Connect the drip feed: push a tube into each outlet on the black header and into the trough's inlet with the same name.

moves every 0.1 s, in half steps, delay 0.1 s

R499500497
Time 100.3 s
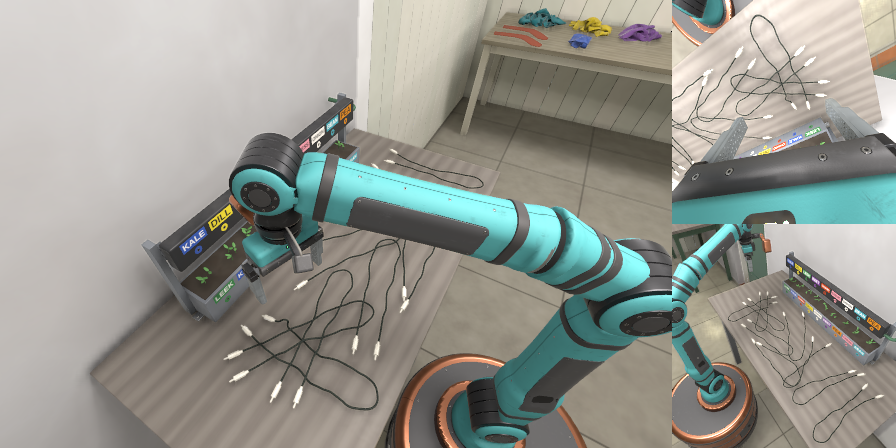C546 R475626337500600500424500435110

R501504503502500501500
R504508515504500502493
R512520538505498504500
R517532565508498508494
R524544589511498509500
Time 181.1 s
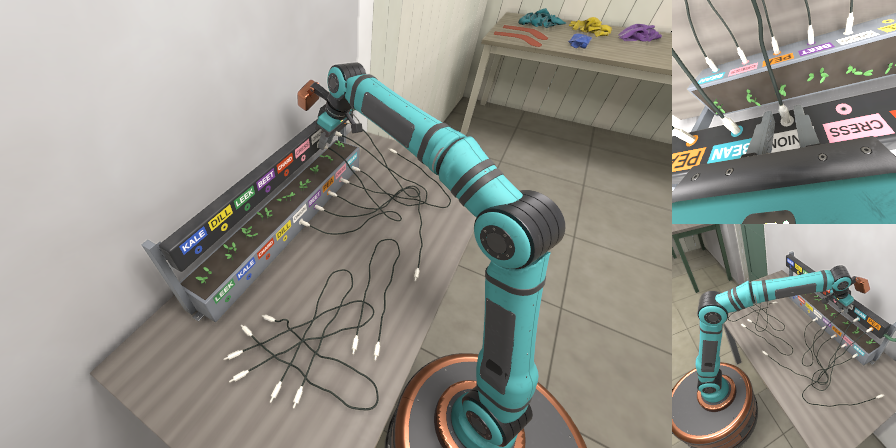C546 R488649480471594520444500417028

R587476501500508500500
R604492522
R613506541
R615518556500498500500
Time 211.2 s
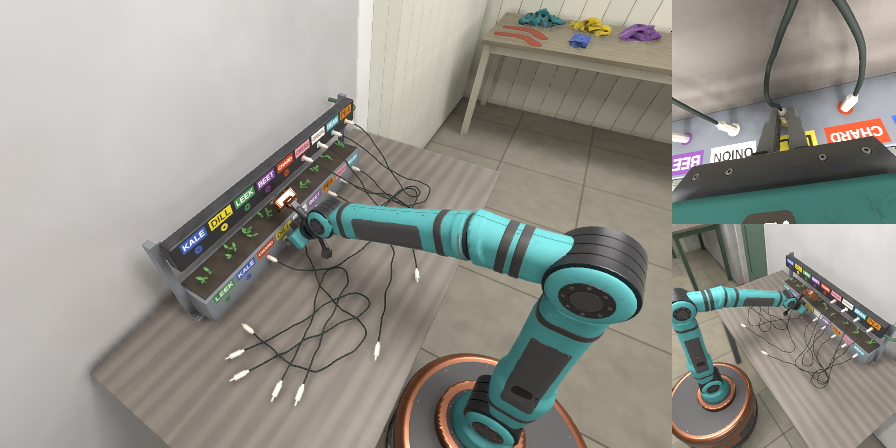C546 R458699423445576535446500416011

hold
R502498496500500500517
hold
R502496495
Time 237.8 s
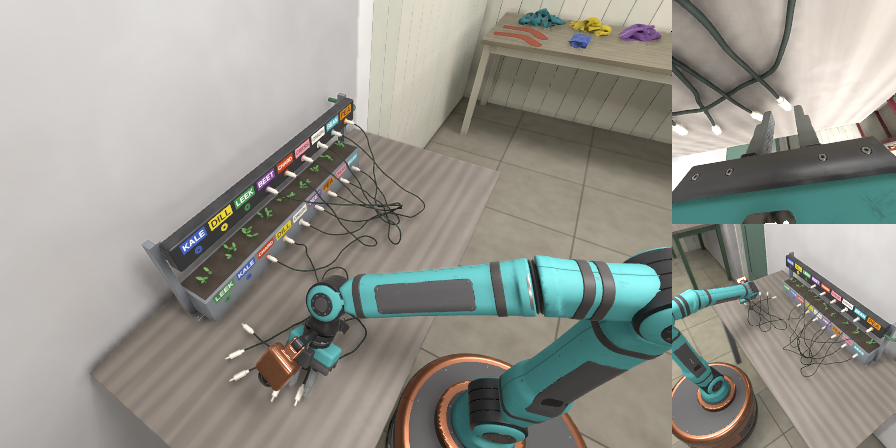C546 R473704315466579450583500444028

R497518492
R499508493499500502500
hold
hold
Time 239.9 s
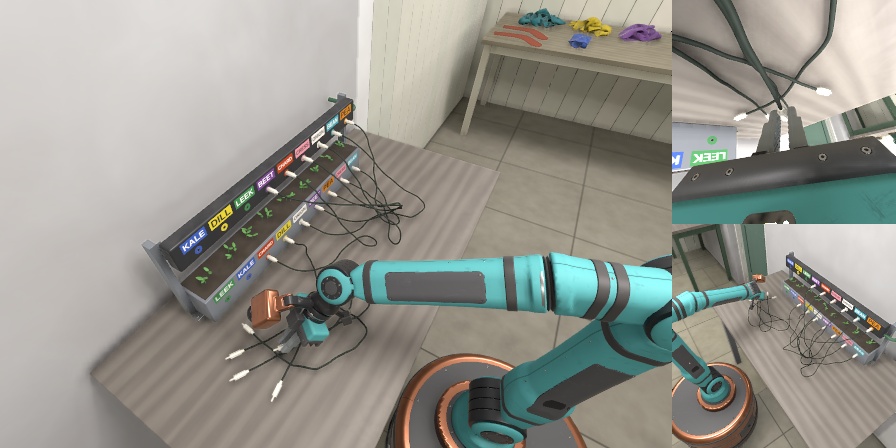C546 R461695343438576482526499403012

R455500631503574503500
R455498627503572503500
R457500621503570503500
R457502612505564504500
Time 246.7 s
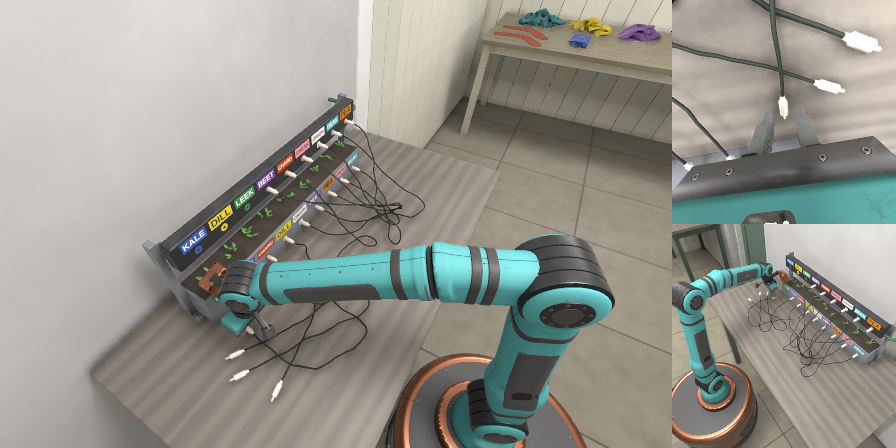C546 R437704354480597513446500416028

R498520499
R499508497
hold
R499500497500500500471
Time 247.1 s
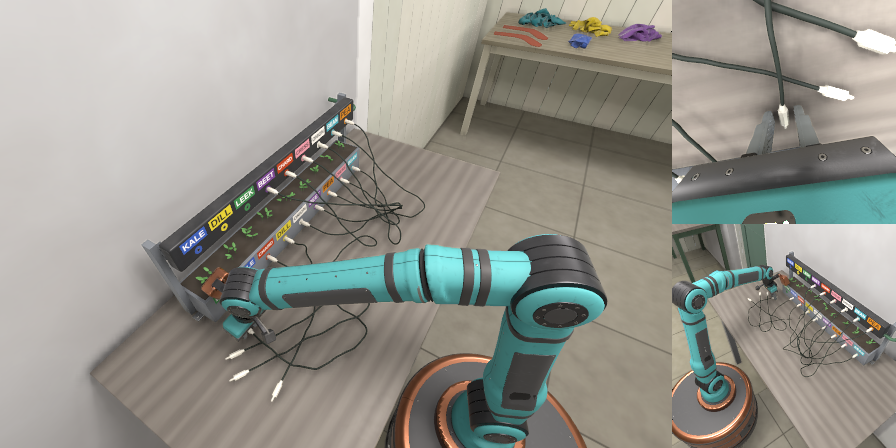C546 R437707354481597513445500417028

hold
hold
hold
hold
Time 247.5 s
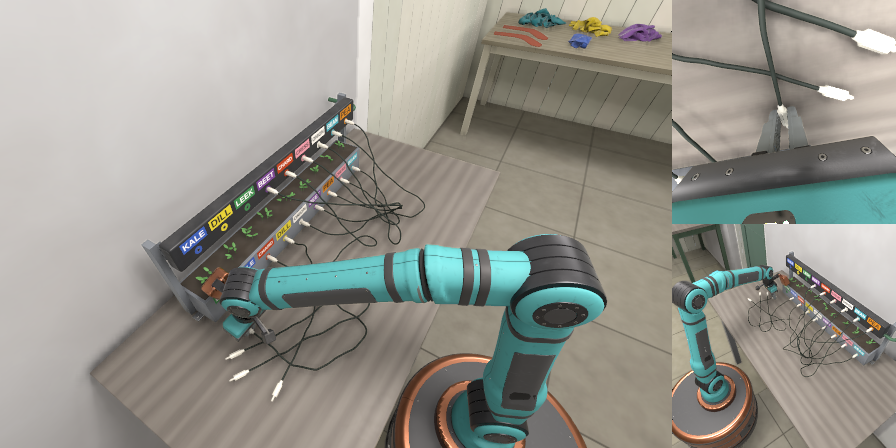C546 R437707354481597513445500417012

hold
R501490498
R501474498500498500500
R507448499
R514426502502496501500
R528408510503498503500
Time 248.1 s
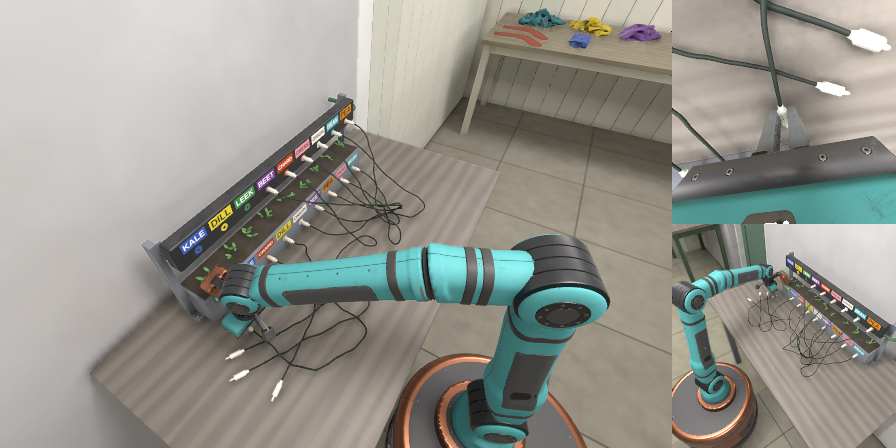C546 R437703354481597513445500416012

R539398520505498504500
R545390531504500506500
R542388543504500506500
R533386554506500507500
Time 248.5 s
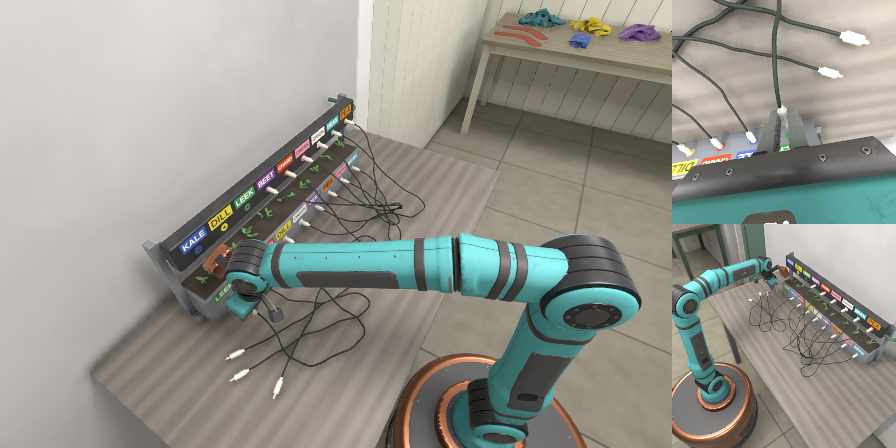C546 R444683358477596514447500416012

R519388565506500507500
R501392572506500507500
R487398579506500507500
R473410580
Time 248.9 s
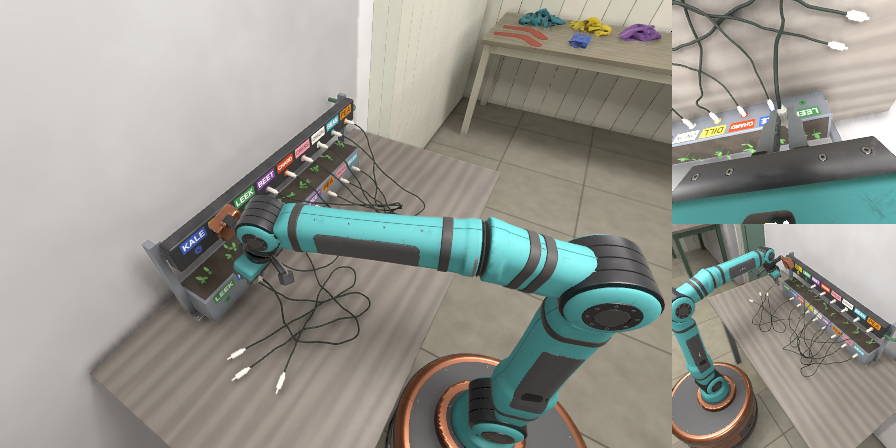C546 R447663371473595517447500415012

R464428576505500504500
R456456564503500503500
R451480551503500503500
R456498535
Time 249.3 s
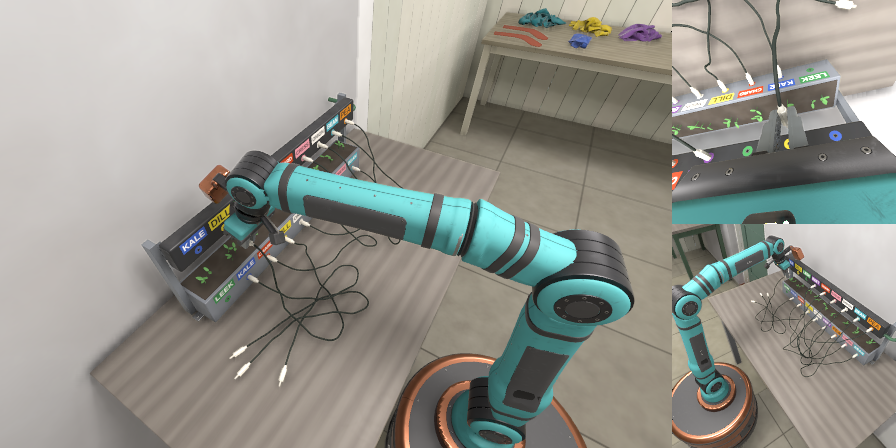C546 R442651383471594518447500415012

R463506523
R477504512
R487502505
hold
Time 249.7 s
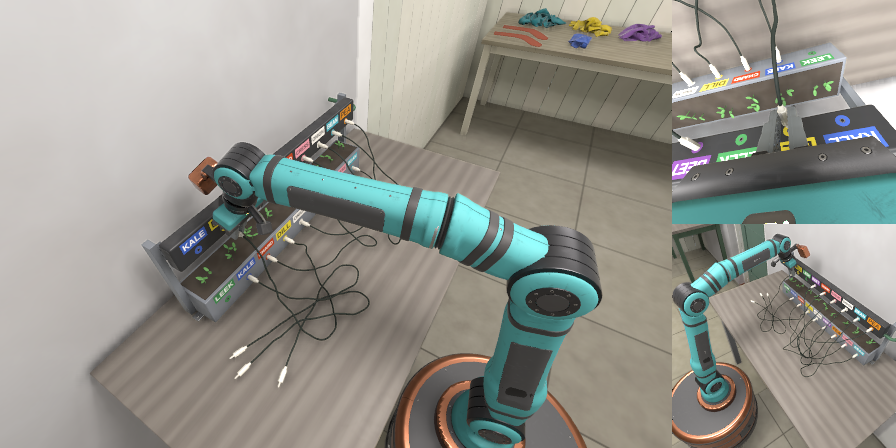C546 R435652389470593519447500415012

hold
hold
R493502501497500497500
R488506503496500494500
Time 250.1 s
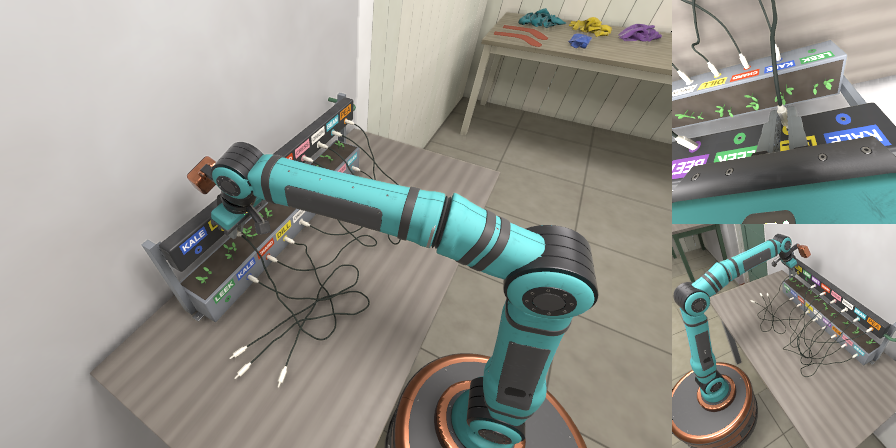C546 R434652389470594519447500415012

R484506506496500494500
R487504505
R486500507
R483500508
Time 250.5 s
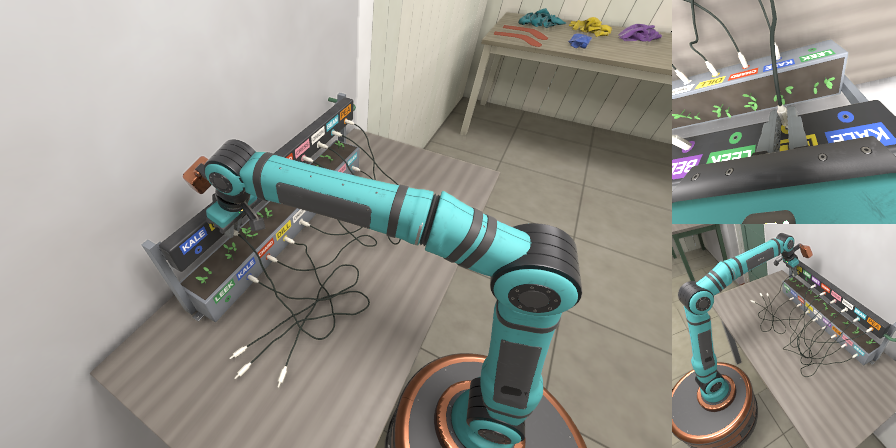C546 R432653391473595517447500415012

R478500510502500501500
R475502513503500503500
R472504514504500506500
R469504517507500510500
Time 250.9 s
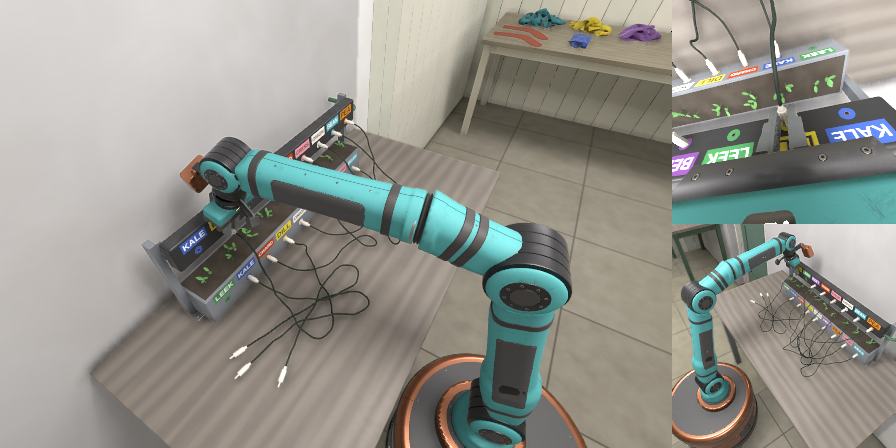C546 R430652391474595516447500415012

R469504517
hold
R475504511
hold
hold
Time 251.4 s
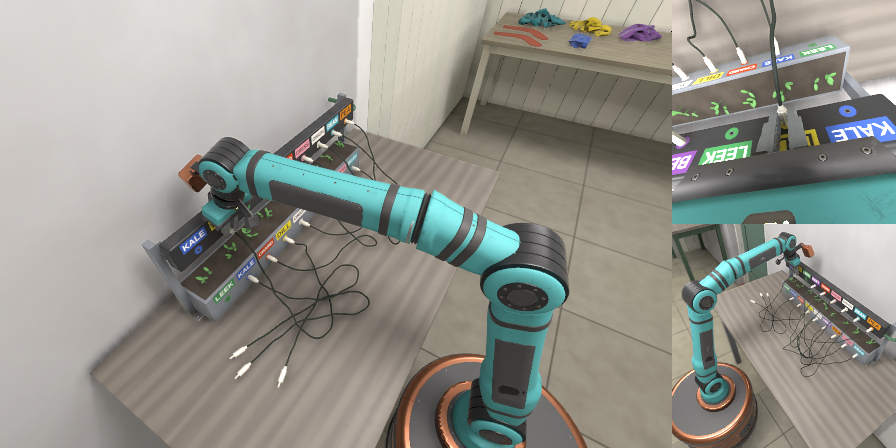C546 R430652392474595517447500415011

R489502504502500505500
R500500496501500503500
R502500495
hold
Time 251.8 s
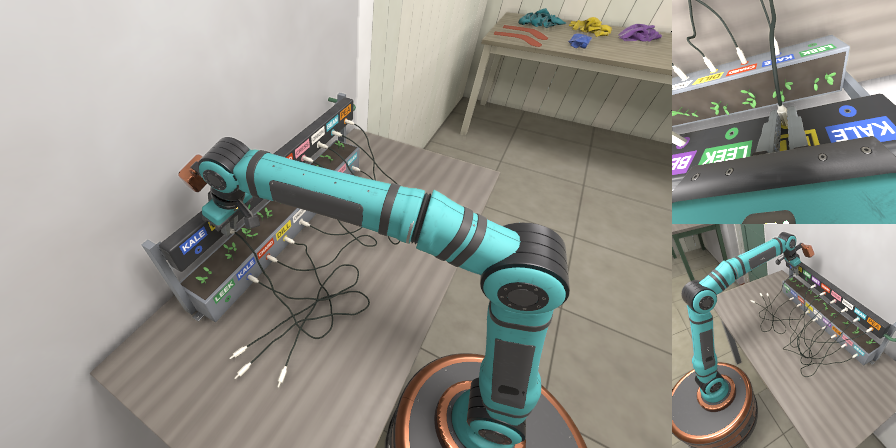C546 R430652392473595517446500416011

R502500496
R502500496500500500500
hold
hold
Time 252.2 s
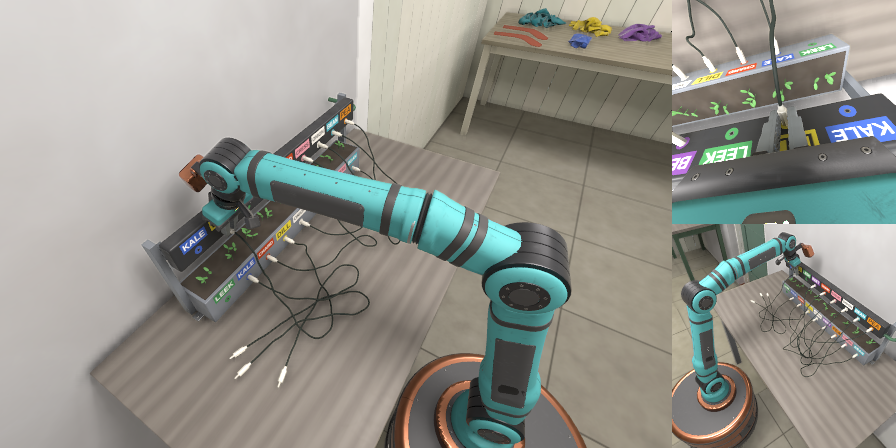C546 R430652392473595517446500416011

R502498496500500500517
R502498495
hold
R500496496
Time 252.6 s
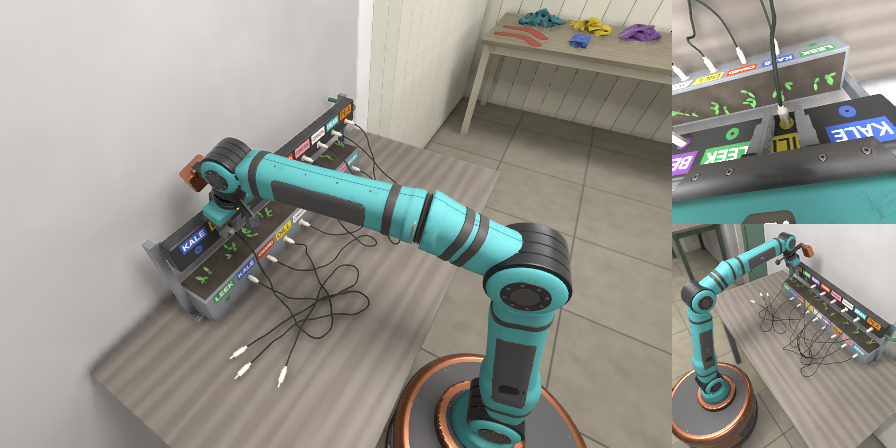C546 R430652392473595517446500416028

R506492492500498500500
R515486487500496500500
R530476476500490500500
R542468464502486501500
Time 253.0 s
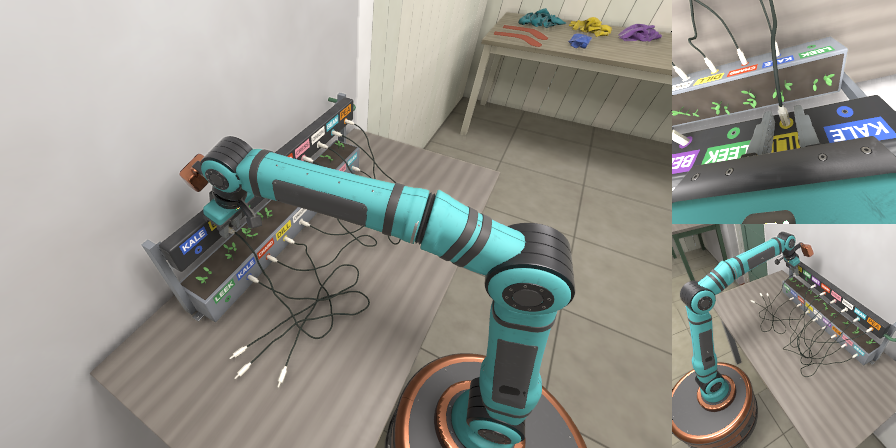C546 R432651390473595517448500415028

R556468444501480503500
R564480425503476503500
R569498408504472506500
R568516397503468508500
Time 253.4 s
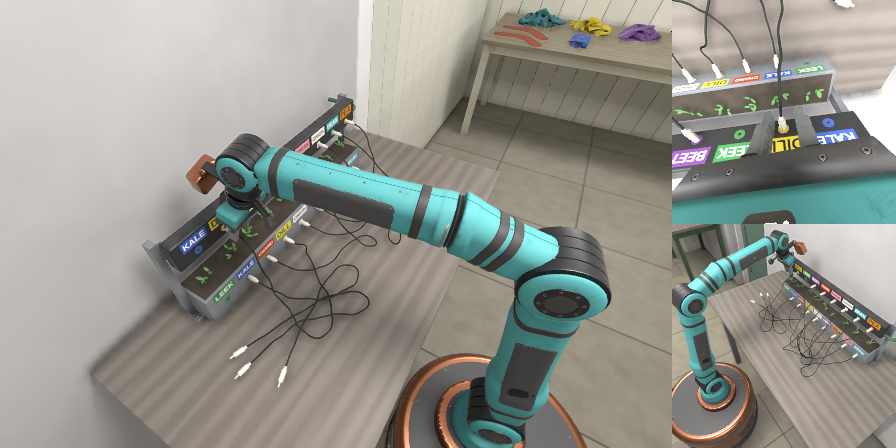C546 R442646381469594514459500409028

R560534389502464510500
R548550388501460512500
R529568390502456514500
R512582400501454513500
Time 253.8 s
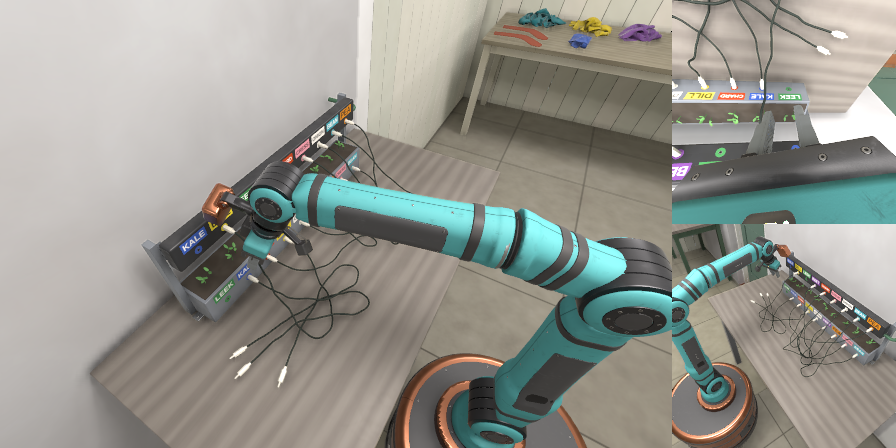C546 R451651364462592509478500403028

R490596415501454513500
R471604428498456514500
R452610446498460514500
R439612460497462512500
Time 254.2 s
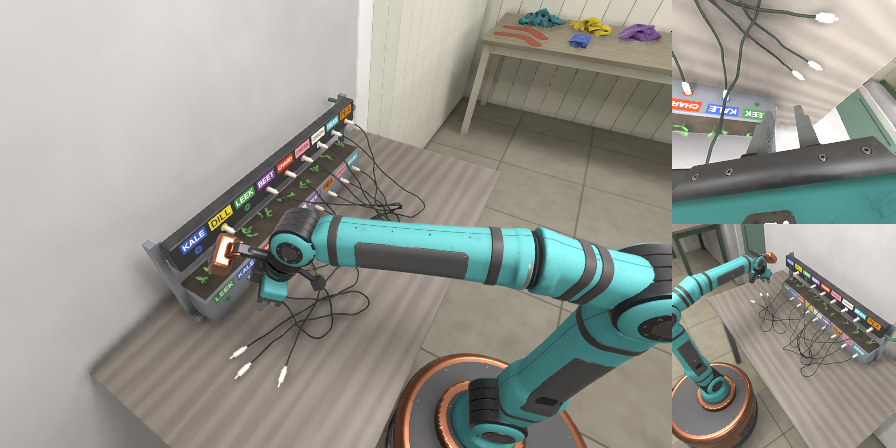C546 R450669347452588496509501400028

R436610472496464509500
R443602481497464507500
R459584488498468505500
R475568491498472504500
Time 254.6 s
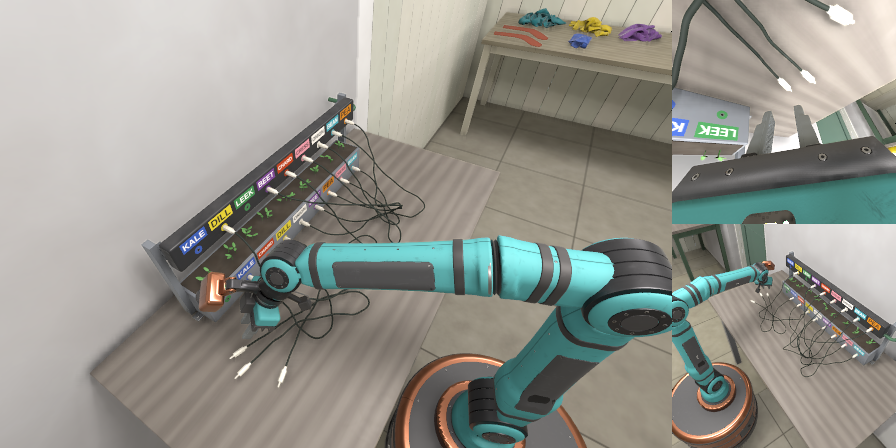C546 R440689342449585483532500405028

R490544493499482502500
R497526497499488502500
R499512497
hold
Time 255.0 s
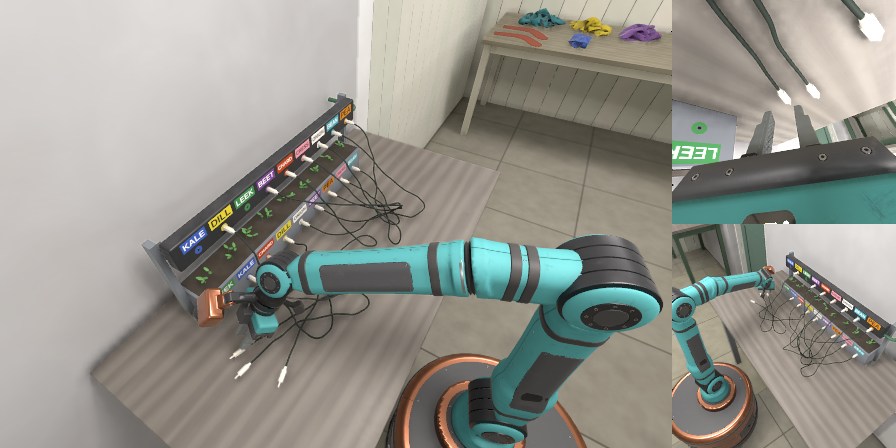C546 R438696341450584477542500409028

hold
hold
R498506495499500502500
R494514493497500507500
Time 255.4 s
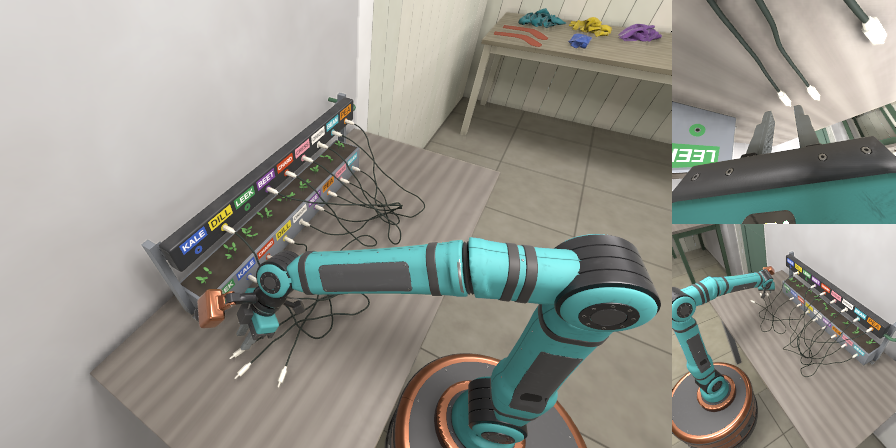C546 R437697341450584477543500410028

R489528491494500515500
R483536490492500518500
R483540490492500518500
R484538491494500515500
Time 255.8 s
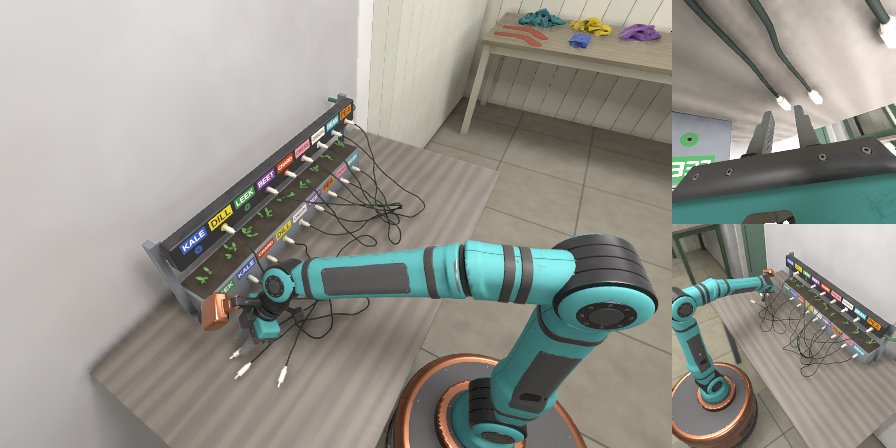C546 R435702340444578473543500410028

R490528493496500509500
R493516495
hold
R500502496
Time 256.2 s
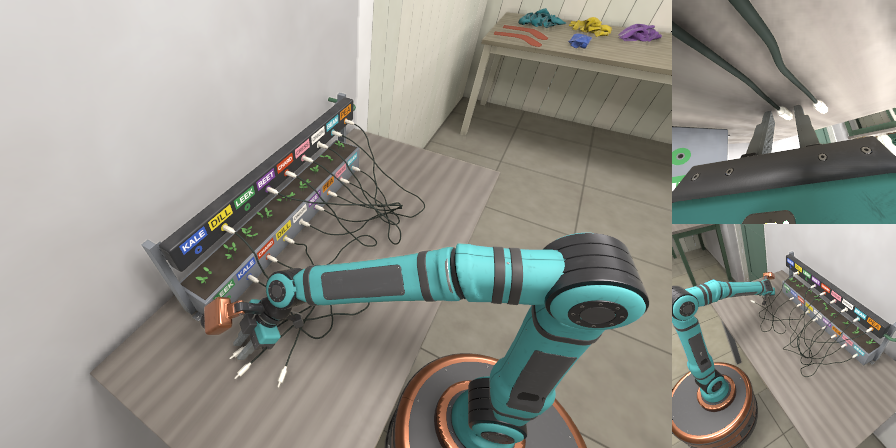C546 R434706339440574471543500410028

R500502496500500500471
hold
hold
hold
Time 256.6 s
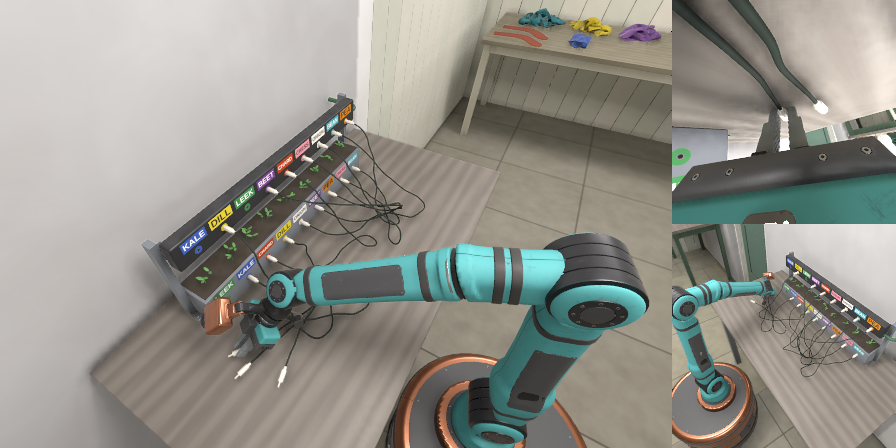C546 R434706339439574471542500409012

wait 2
R499490497500504500500
R501476498500510500500
R508452501500524500500
R517438505502536501500
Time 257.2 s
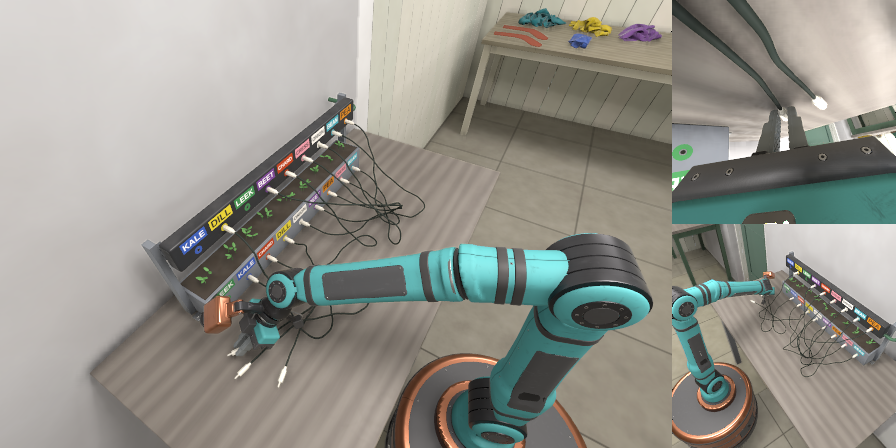C546 R434703339438574475537499407012

R529434513502548501500
R538442519502554501500
R536460531500558500500
R527478543502558501500
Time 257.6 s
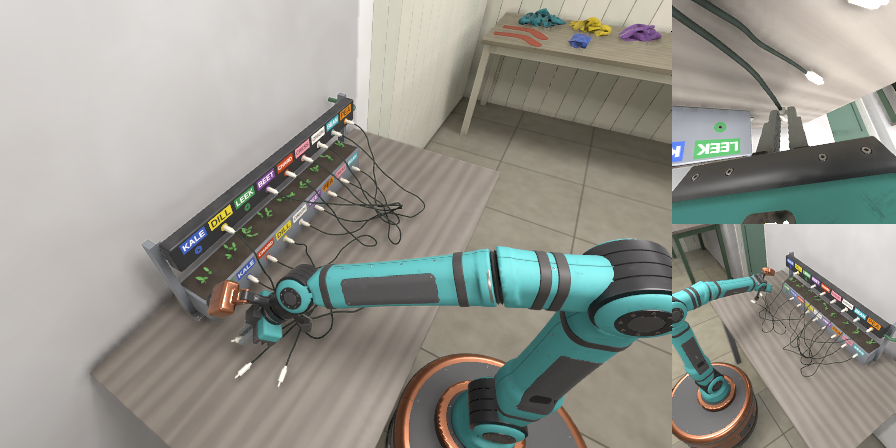C546 R439693342433574493511500401012

R515494555502560501500
R494506567502560501500
R476516579502562501500
R457526582500556500500
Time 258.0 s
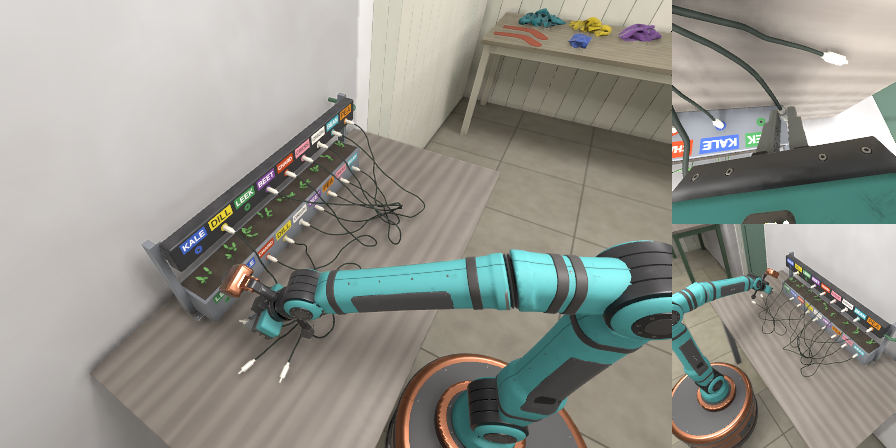C546 R440692355435574520470500405012

R448530573503546499500
R450528554503532499500
R457520538503522499500
R471512522500512500500
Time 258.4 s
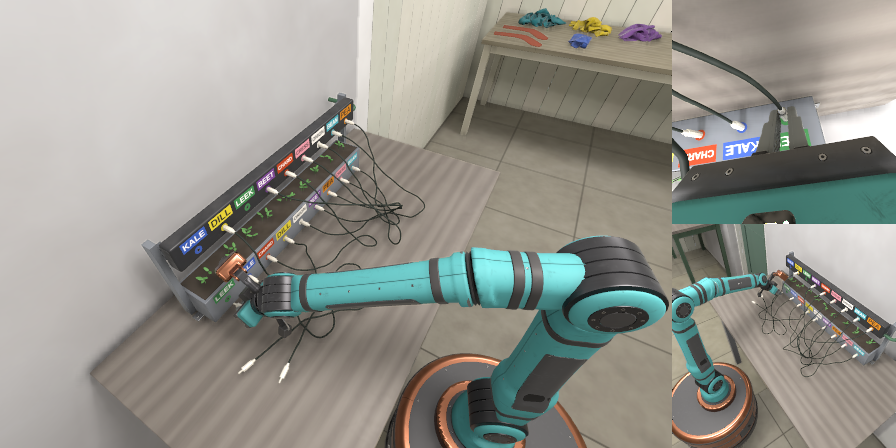C546 R431697366442574535449500414012

R482504512500506500500
R492502503
hold
hold
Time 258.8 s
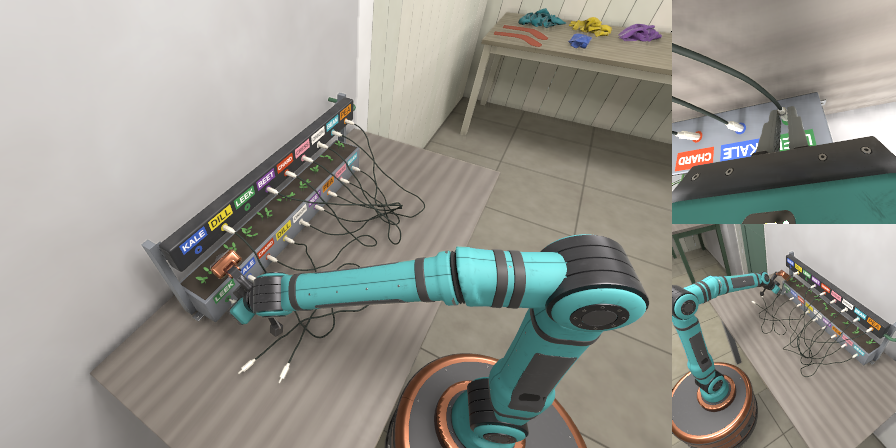C546 R429698368443574536447500415012

R499500497
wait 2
R496502500500502500500
R495506502502506501500
R491506505
R489504504
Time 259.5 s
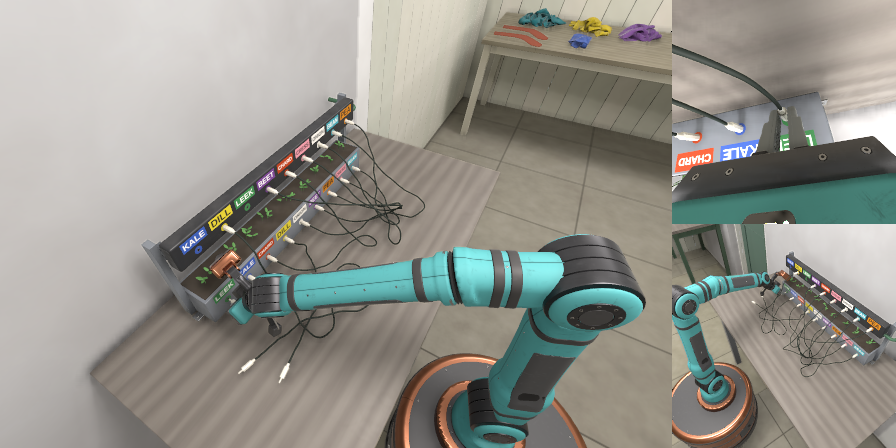C546 R428698368444574538445501417012

R486500507
R483500508
R480500511501500503500
R475504513502500505500
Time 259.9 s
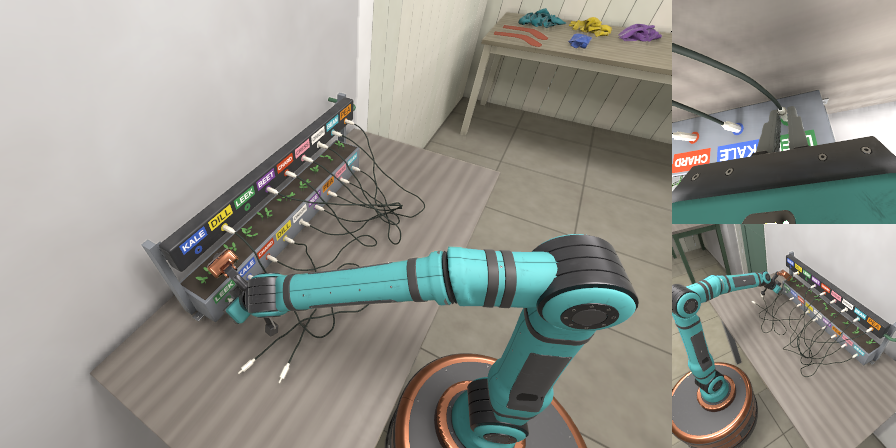C546 R426698369444574537445500417012

R473506516504500506500
R468506518506500507500
hold
R470506517
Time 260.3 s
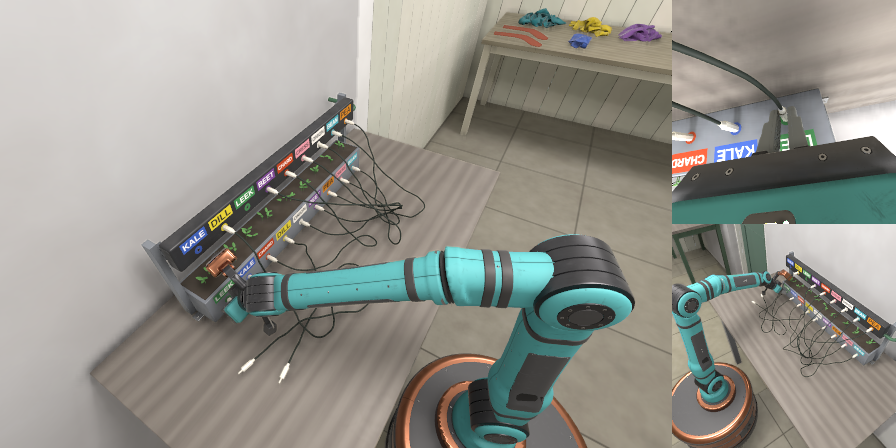C546 R426698369444574538445500417011

hold
hold
hold
R490504507503500503500
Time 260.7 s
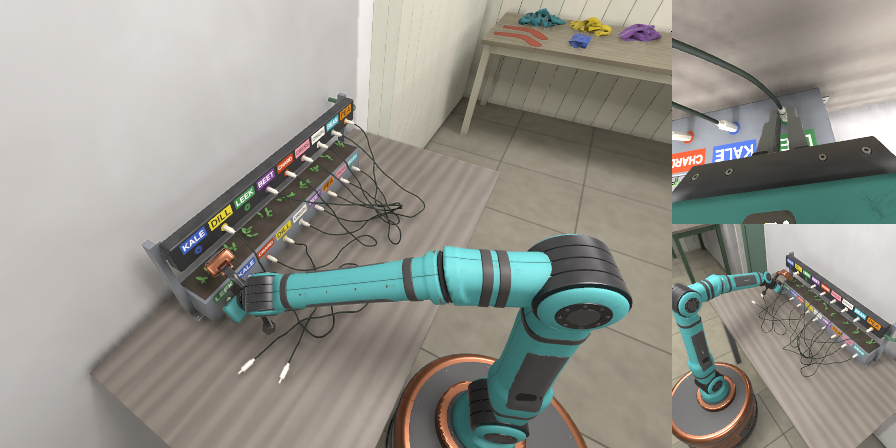C546 R425698370444573538445501417011

R503502499500500500500
R505500498
R505500498500502500500
hold
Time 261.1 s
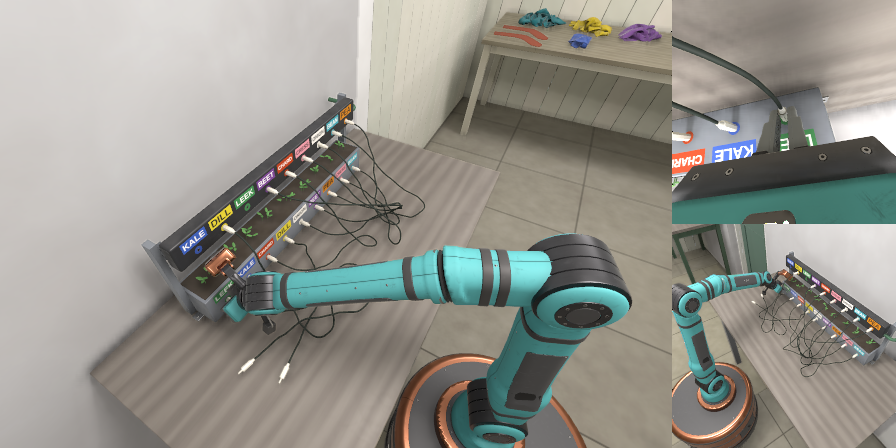C546 R425698370443573537445500416011

hold
hold
R504500500500502500517
R505498498
R503496497
